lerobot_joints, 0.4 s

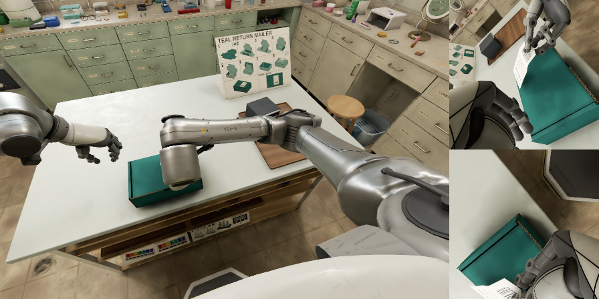R joints 55 28 -60 121 -145 97 75, 516 16 947, 91 22 -36, -36 -4 -93, 0, tips 17 43 134, 26 53 135, 5 54 135, -11 46 60. L joints 84 72 -96 123 85 -37 -15, 579 212 973, 13 17 -98, -18 97 14, 26, tips 15 -29 134, 25 -72 135, 6 -71 135, -11 -72 131. Torso joints 758. Base. Head -19 51. Camera 128 -24 1451, 59 -20 -78, -32 -95 0
{"right_j1.pos": 55.3, "right_j2.pos": 27.8, "right_j3.pos": -60.3, "right_j4.pos": 121.1, "right_j5.pos": -145.4, "right_j6.pos": 97.4, "right_j7.pos": 75.0, "right_grip.pos": 0, "right_thumb_x.pos": 17.2, "right_thumb_y.pos": 42.5, "right_thumb_z.pos": 134.3, "right_index_x.pos": 26.4, "right_index_y.pos": 52.6, "right_index_z.pos": 135.2, "right_middle_x.pos": 4.6, "right_middle_y.pos": 54.3, "right_middle_z.pos": 134.8, "right_ring_x.pos": -10.7, "right_ring_y.pos": 46.2, "right_ring_z.pos": 60.2, "left_j1.pos": 83.5, "left_j2.pos": 72.3, "left_j3.pos": -96.1, "left_j4.pos": 123.0, "left_j5.pos": 84.8, "left_j6.pos": -36.6, "left_j7.pos": -14.6, "left_grip.pos": 25, "left_thumb_x.pos": 15.1, "left_thumb_y.pos": -29.3, "left_thumb_z.pos": 134.1, "left_index_x.pos": 24.6, "left_index_y.pos": -71.9, "left_index_z.pos": 135.3, "left_middle_x.pos": 6.3, "left_middle_y.pos": -71.3, "left_middle_z.pos": 135.1, "left_ring_x.pos": -10.9, "left_ring_y.pos": -71.9, "left_ring_z.pos": 131.5, "t1.pos": 757.9, "forward.pos": 0.0, "left.pos": 0.0, "turn_left.pos": 0.0, "pan.pos": -18.8, "tilt.pos": 50.8}

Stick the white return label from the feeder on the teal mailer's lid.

{"right_j1.pos": 61.8, "right_j2.pos": 22.0, "right_j3.pos": -65.8, "right_j4.pos": 116.7, "right_j5.pos": -142.5, "right_j6.pos": 97.5, "right_j7.pos": 83.0, "right_grip.pos": 0, "right_thumb_x.pos": 18.2, "right_thumb_y.pos": 70.5, "right_thumb_z.pos": 121.3, "right_index_x.pos": 21.2, "right_index_y.pos": 38.8, "right_index_z.pos": 129.3, "right_middle_x.pos": 5.5, "right_middle_y.pos": 43.3, "right_middle_z.pos": 127.8, "right_ring_x.pos": -10.7, "right_ring_y.pos": 46.2, "right_ring_z.pos": 60.1, "left_j1.pos": 83.6, "left_j2.pos": 72.2, "left_j3.pos": -96.0, "left_j4.pos": 123.0, "left_j5.pos": 84.7, "left_j6.pos": -36.7, "left_j7.pos": -14.4, "left_grip.pos": 25, "left_thumb_x.pos": 15.3, "left_thumb_y.pos": -29.4, "left_thumb_z.pos": 133.7, "left_index_x.pos": 24.6, "left_index_y.pos": -72.0, "left_index_z.pos": 135.3, "left_middle_x.pos": 6.3, "left_middle_y.pos": -71.5, "left_middle_z.pos": 135.2, "left_ring_x.pos": -10.9, "left_ring_y.pos": -71.8, "left_ring_z.pos": 131.5, "t1.pos": 758.0, "forward.pos": -0.1, "left.pos": -0.1, "turn_left.pos": 0.0, "pan.pos": -18.8, "tilt.pos": 50.8}
